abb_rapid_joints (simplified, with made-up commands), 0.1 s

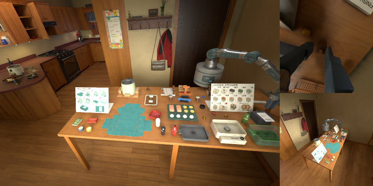R joints -51 78 48 0 54 30, 493 576 856, 1 0 -100, -37 93 0, 38. Torso joints 318. Base. Camera 1851 -239 1730, -76 -36 -55, -38 92 -7
MoveAbsJ [-51.3,77.7,47.6,-0.3,54.2,29.7], v10, fine, tool0;
g_MoveTo 37.9;
Set_torso [317.9];
Set_base [0.0,0.0,0.0];

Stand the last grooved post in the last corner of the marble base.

MoveAbsJ [-51.2,80.2,45.5,-0.3,54.0,29.7], v150, fine, tool0;
g_MoveTo 33.9;
Set_base [0.0,0.2,0.0];
